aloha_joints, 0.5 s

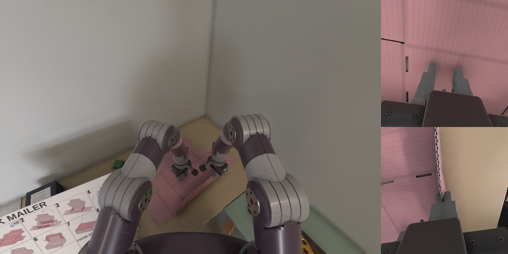R joints -9 39 26 93 0 23 58, 452 -127 65, 0 0 -100, -75 -66 0, 2. L joints -19 53 15 89 0 23 60, 461 49 27, 0 0 -100, 65 -76 0, 30. Torso joints 740. Base. Camera 25 1 820, 72 0 -69, 1 -100 0
[-0.337, 0.920, 0.263, 1.560, 0.000, 0.403, 1.049, 0.32, -0.156, 0.673, 0.447, 1.622, 0.002, 0.393, 1.009, 0.03, 0.740, 0.000, 0.000, 0.000]

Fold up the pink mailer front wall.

[-0.344, 0.924, 0.259, 1.545, -0.005, 0.417, 0.850, 0.32, -0.189, 0.635, 0.478, 1.680, 0.013, 0.352, 1.235, 0.00, 0.740, 0.000, 0.000, 0.000]
